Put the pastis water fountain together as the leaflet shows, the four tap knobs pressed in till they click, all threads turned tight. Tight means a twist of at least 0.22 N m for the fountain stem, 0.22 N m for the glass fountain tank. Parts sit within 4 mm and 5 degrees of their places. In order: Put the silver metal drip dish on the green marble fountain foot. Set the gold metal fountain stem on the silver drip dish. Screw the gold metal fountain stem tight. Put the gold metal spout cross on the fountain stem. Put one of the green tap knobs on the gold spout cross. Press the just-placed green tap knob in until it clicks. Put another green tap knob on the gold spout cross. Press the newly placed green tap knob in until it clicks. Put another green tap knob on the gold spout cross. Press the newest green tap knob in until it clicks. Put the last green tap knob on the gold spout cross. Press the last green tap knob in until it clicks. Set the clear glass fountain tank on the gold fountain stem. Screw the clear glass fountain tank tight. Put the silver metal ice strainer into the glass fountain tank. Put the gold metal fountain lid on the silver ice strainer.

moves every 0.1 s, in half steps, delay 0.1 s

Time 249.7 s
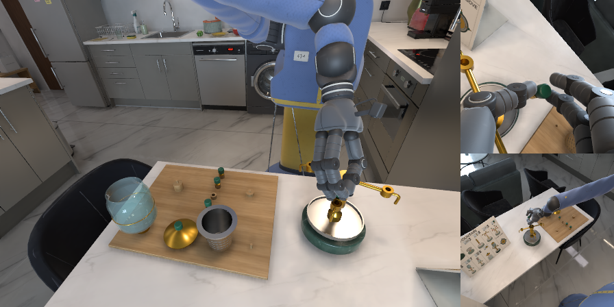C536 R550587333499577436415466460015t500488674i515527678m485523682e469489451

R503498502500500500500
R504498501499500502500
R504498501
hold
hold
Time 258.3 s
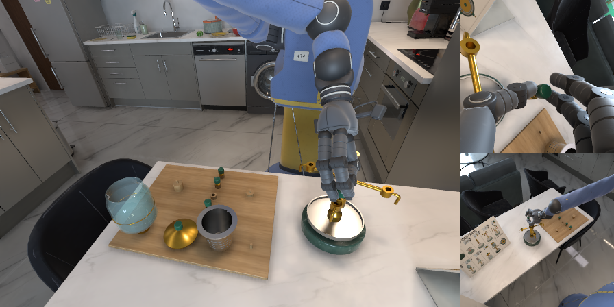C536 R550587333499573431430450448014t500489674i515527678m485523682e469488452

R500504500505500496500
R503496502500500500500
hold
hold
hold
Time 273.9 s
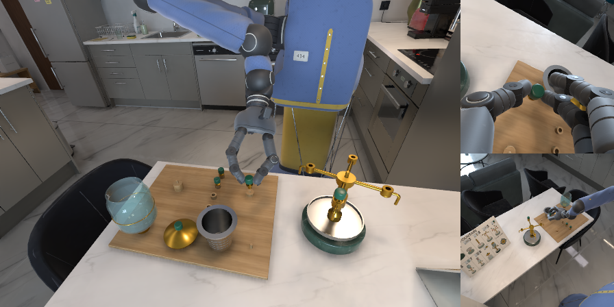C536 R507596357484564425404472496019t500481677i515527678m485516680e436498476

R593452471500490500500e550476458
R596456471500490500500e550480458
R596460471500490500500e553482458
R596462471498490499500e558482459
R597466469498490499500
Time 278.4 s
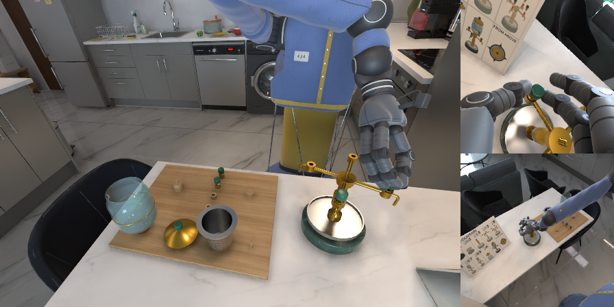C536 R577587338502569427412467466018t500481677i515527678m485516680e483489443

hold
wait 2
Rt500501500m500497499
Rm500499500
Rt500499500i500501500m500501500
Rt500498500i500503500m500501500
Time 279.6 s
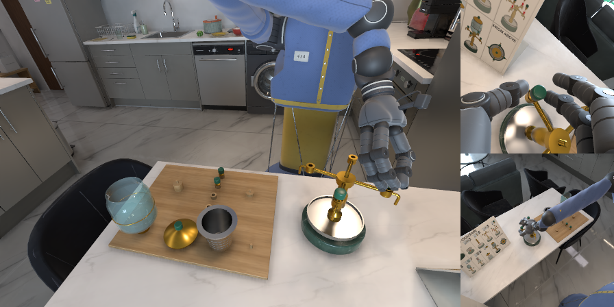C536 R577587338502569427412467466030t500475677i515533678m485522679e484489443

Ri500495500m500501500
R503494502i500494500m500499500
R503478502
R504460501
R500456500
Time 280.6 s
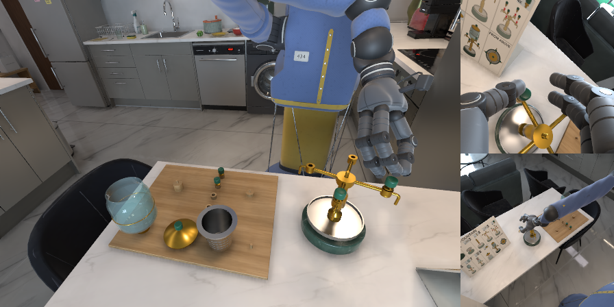C536 R573578338502569427412467466034t500471677i515527678m485528679e480485447

R489506501
R500510500
R507514498
R507516498
R506518499e503508492
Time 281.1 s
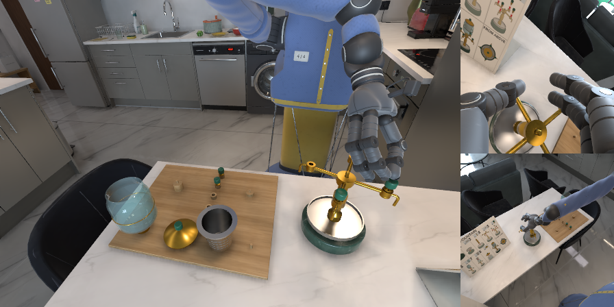C536 R570580337502569427412467466034t500471677i515527678m485528679e477487447

R504518501e503508492
R503520502
R503520500
R500520500t500493503
Rt500491503
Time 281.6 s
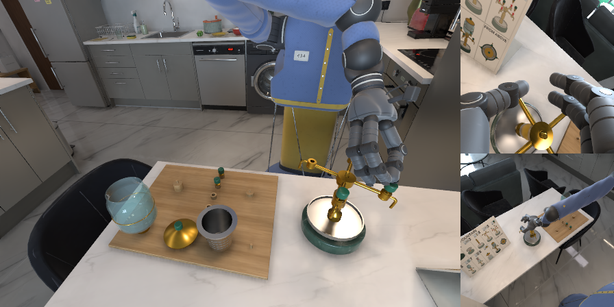C536 R571583337503568427412468467028t500477674i515527678m485528679e478488446

Rt500489504
R499516502t500488504
Rt500486504
Rt500485505
Rt500484505
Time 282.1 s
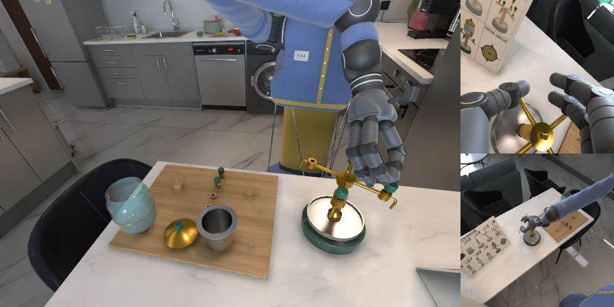C536 R571583337503568427411468467028t500478674i515527678m485528679e477488446

R500516500t500480505i500503500m500503500
R500500500t500478504
R499480502502502504500t500477504
R493464512500508503500t500479503
R478454526497516500500
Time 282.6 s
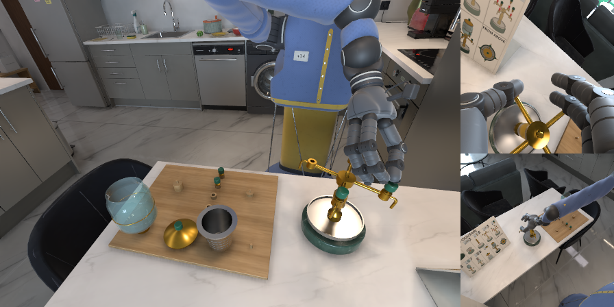C536 R570581337502569427411468467045t500463678i515530678m485530679e477487447

R451464543494522501500t500507499
R427486557494524501500t500513498
R414504562496524499500t500513498
R414514562496522499500e459490534
R416520562497518500500t500503499e459494534
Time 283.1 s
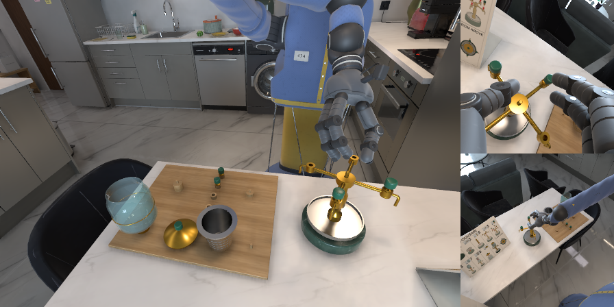C536 R554575349489566425407468485044t500465677i515530678m485531679e472480455

R418520563499518502500e456498534
R416524562500518500500t500501500e454504533
R418530560501516498500e451508533
R418534560501516498500e454506533
R419538561500516500500e473482538
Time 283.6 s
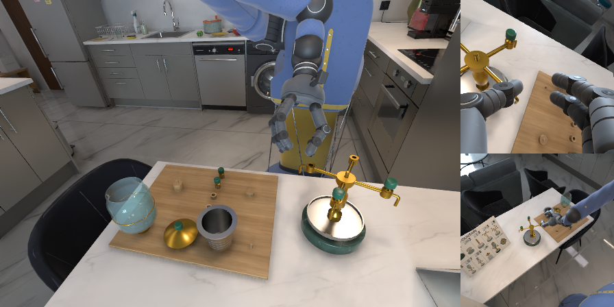C536 R531581365479564426405469500040t500468677i515530678m485531679e460479465

R422538558502514501500e478482538
R423540557503514500500e463504535
R423546557501516498500e453524527
R424550555501514498500e456530524
R428556553500514500500
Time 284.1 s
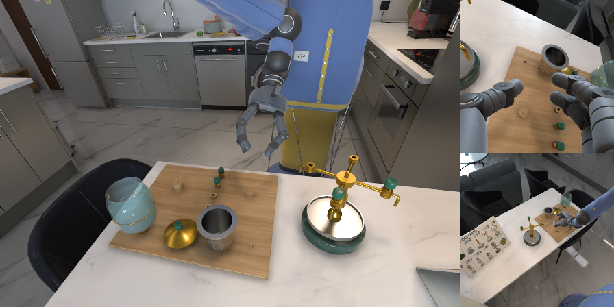C536 R509593381470565430405470513040t500468677i515530678m485531679e450478475

R431558553500514500500
R435562551500514500500
R438564548500514500500
R448560541500514500500e476540499
R462548529499510502500e486532495
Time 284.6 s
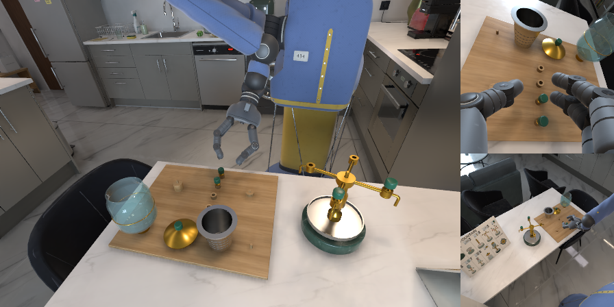C536 R489610395463565434407472524040t500468677i515530678m485531679e439489479

R482526516499506502500
R495508506
hold
hold
hold
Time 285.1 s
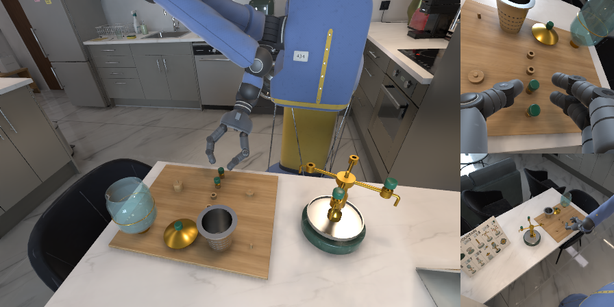C536 R484617399459564435409472529040t500468677i515530678m485531679e438493478

hold
R494514485t500501500i500499500m500499500
R485534471t500504499i500496499m500496499
R482544471t500503500i500497500m500497500
R487540477t500505499i500496499m500496499
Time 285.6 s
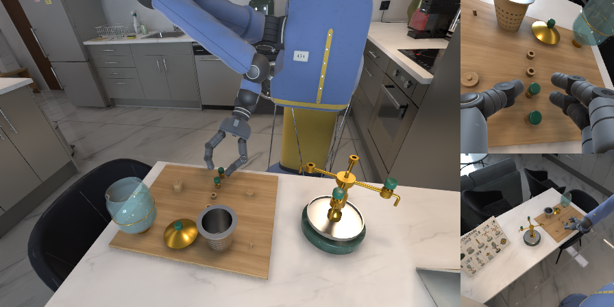C536 R481622395459564435409471529036t500470676i515528678m485529678e437497477

R494530488t500499500i500499500m500499500
R499522494t500499500i500501500e490522500
R501510498i500501500e493512502
Re489510507
hold
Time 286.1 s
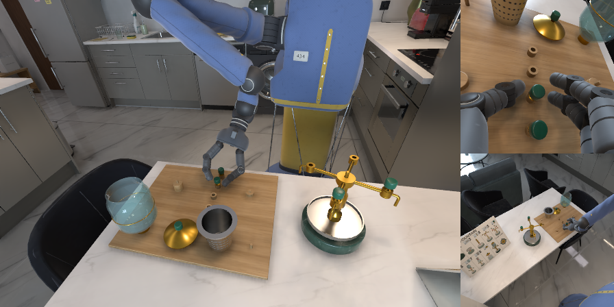C536 R479629392459564435409471529034t500471676i515527678m485527678e435503475

hold
hold
Rt500511500m500492501
hold
Rm500491500
Rm500490499
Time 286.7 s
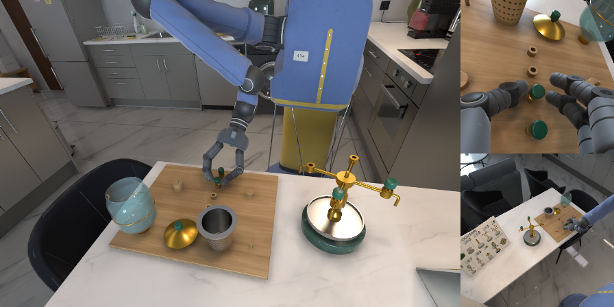C536 R479629392459564435409472529024t500478676i515527678m485522679e434504476

Rt500502500m500490499
Rt500503500m500489498
Rt500505500m500488497
Rt500507499m500486496
Rt500509498m500484494
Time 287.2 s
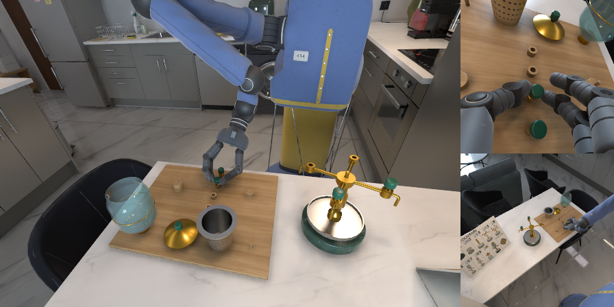C536 R479629392459564435409471529020t500480678i515527678m485516680e434503476

Rt500511496
Rt500512495m500483493
hold
R503496500
R506476499500498500500
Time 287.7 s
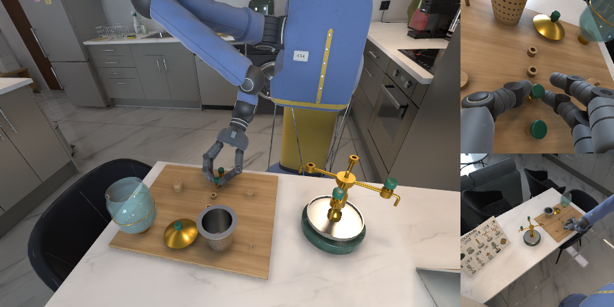C536 R479629392459564435409471529018t500481677i515527678m485516680e434503476

R511452496500494500500
R532434485500488500500
R557428473500482500500e495470526
R568426464500480500500e505466516
R572428460498482499500e512468507
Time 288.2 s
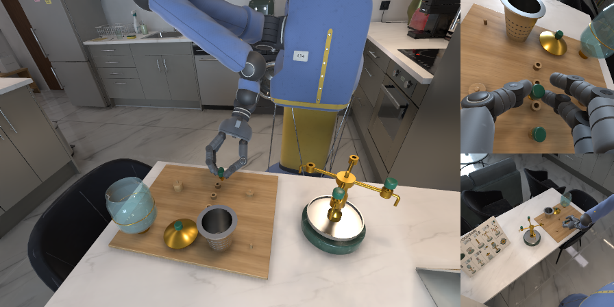C536 R486617389465564432407471521018t500482677i515527678m485517680e434497480

R572430460498484499500e518468499
R574434461500486500500
R575434459500486500500
R578436459500486497500
R578438459498488499500e528474487
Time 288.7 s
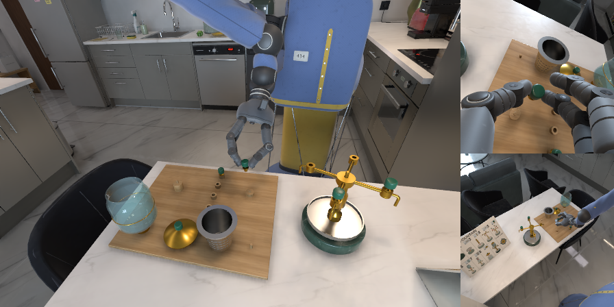C536 R505599377475564428405471508018t500482677i515527678m485517680e442486477

R578440459498488499500e535472481
R582444457500486500500e533480480
R580448456500484500500e530486481
R583454456498484499500e530490478
R584458454498484499500
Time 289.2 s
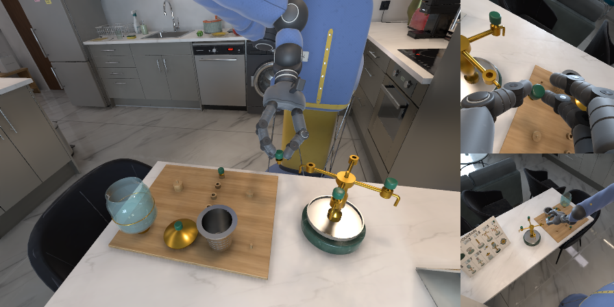C536 R526584365484565425404472496018t500482677i515527678m485517680e453478472

R575472459500486500500
R560484468500488500500
R535492484500492497500
R511494496
hold
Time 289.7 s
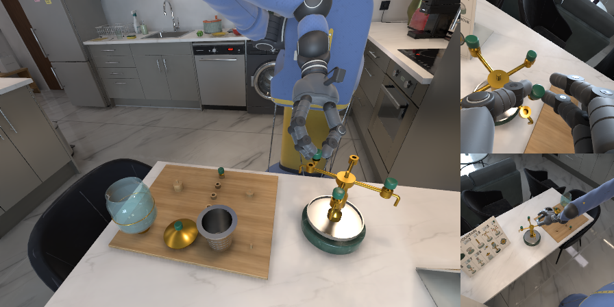C536 R543578355493565424405473485018t500482677i515527678m485517680e461477465

hold
R504498501
hold
hold
hold
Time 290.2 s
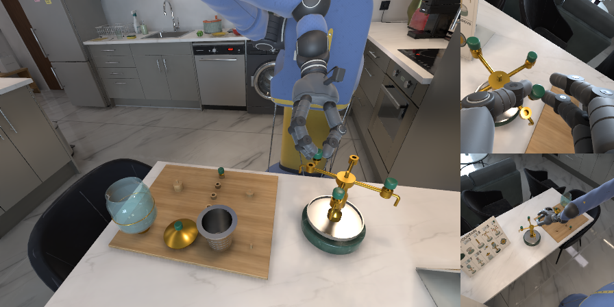C536 R543578355494565424405473485018t500482677i515527678m485517680e460478465

R501498516502496504500
R501500528504494508500
R503506528504494508500
R504514521504496505500
R503516510
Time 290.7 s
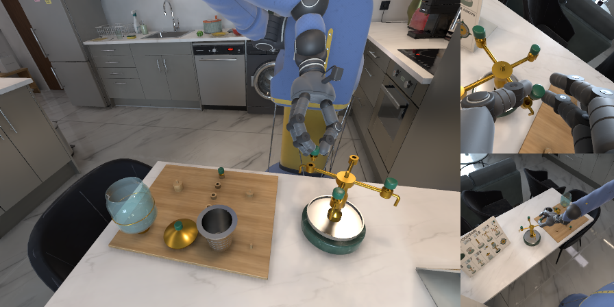C536 R543579360494566425407469481018t500482677i515527678m485517680e460476467

R502512504
R503506502
hold
hold
hold
R502498501
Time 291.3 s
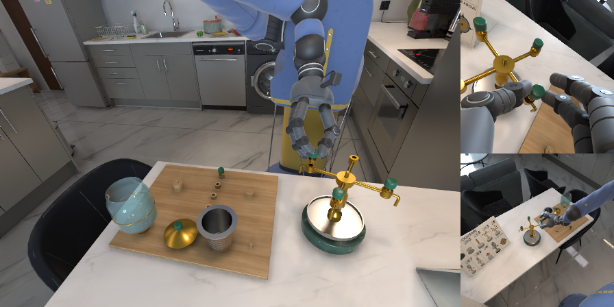C536 R543581361494567426407469480018t500482677i515527678m485517680e460478466

R502500501
R502504501
R503506500
R504506501e500504497
R503508502
R503508502
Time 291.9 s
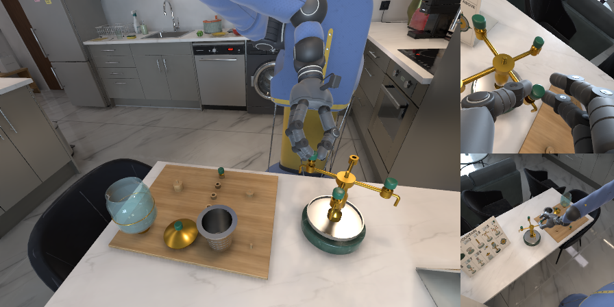C536 R543583360494567426407469480018t500482677i515527678m485517680e460478465

R502506501
R503506500
R504504501
R503504502t500501499m500493497
R502504504498500496500m500491496
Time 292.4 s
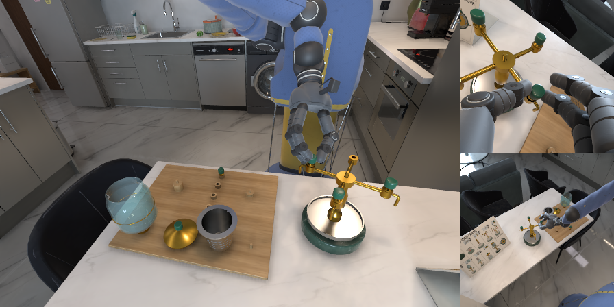C536 R543585360494567426407469480018t500482677i515527678m485517680e460479464

R500504503495500494500t500502498m500489495
R498504503495500494500t500505497m500487494
R500502503496500495500t500508497m500485494
Rt500511496m500484494
hold
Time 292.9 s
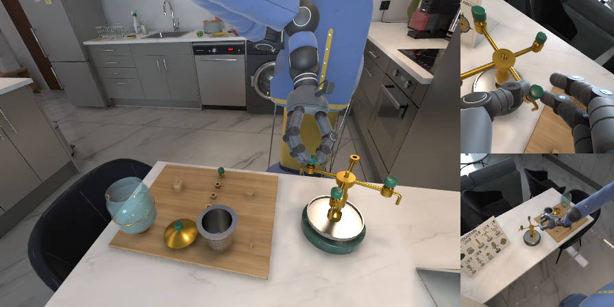C536 R542587361497565424406473481020t500479677i515527678m485515678e456483466

hold
Rt500505500m500496499
Rt500507500m500494499
Rt500503500m500497499
Rt500500499m500498499
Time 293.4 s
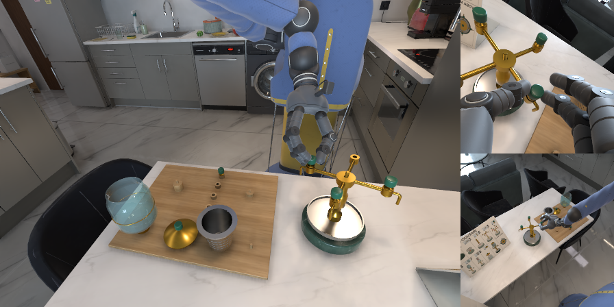C536 R542587361497564424405473481020t500480678i515527678m485516679e456483466

Rt500497499i500502500m500499499
Rt500496499i500503500m500501499
Rt500496499i500505500m500503499
Rt500494500i500505500m500509499
Rt500495500i500502500m500510499
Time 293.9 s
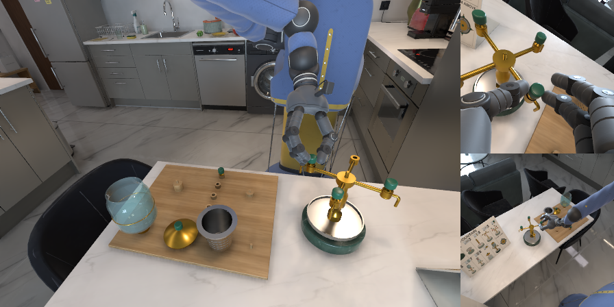C536 R542587361497564424405473481026t500476677i515530678m485518679e456483466

Ri500498500m500507500
R504488501i500495500
R504470501i500495500m500501500
R503460502
R499460502
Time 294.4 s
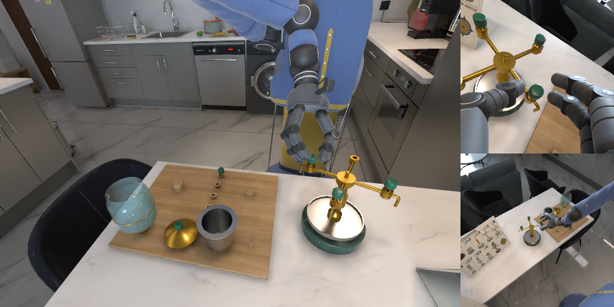C536 R542584361497564424405473481034t500471677i515529678m485527678e456481467

R489472501
R476486502e476500524
R470494502
R475498503
R483504502
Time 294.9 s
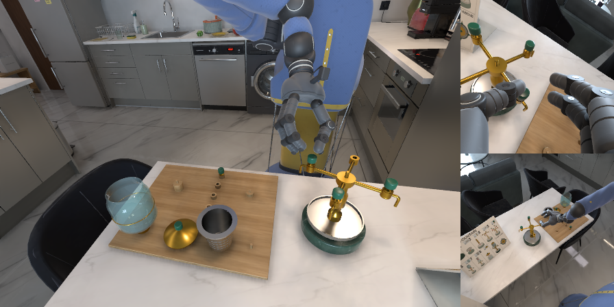C536 R538579361497564424405473481034t500471677i515527678m485527678e452479472

R494508501
R500512503
R499516504
R499518504
R500518503
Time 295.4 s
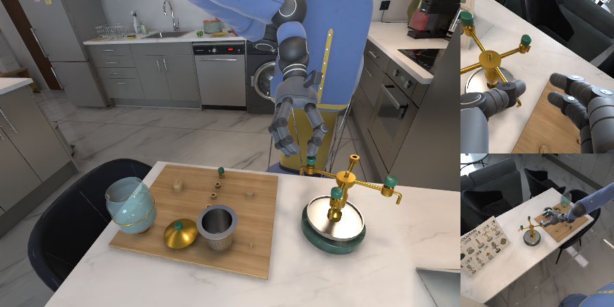C536 R535581362497564424405473481033t500472676i515527678m485527678e449482473

R502518501
R502520501
R504516501t500492503
Rt500490503
Rt500488504
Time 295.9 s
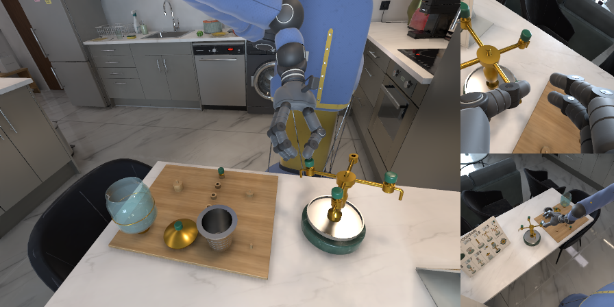C536 R534584362497564423405474482026t500479674i515527678m485527678e448484472

Rt500486505
Rt500485505
Rt500484505
Rt500483505
R503514500t500481505
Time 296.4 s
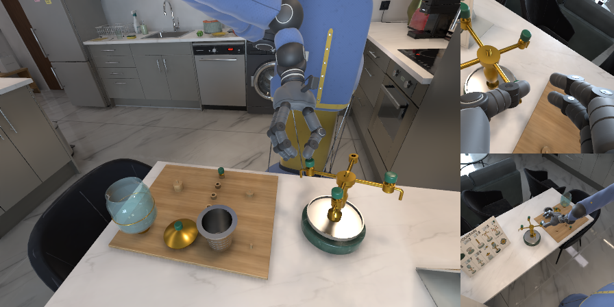C536 R534584362497564423405474482027t500478674i515527678m485527678e448484473

Rt500480505
Rt500479505
R506512499t500475505i500503500m500503500
R506496499t500473505
R504476501t500472504m500503500
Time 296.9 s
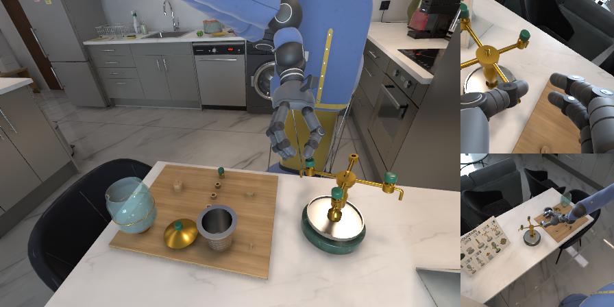C536 R534583362497564423405474482031t500475675i515528678m485528678e447484473

R499466507502508504500t500477503e521466506
R491462518500516503500t500486501e532454505
R472482542500524503500t500506499e529458505
R450510560500532503500t500517498e523470500
R437534568500532503500t500518498e517484498
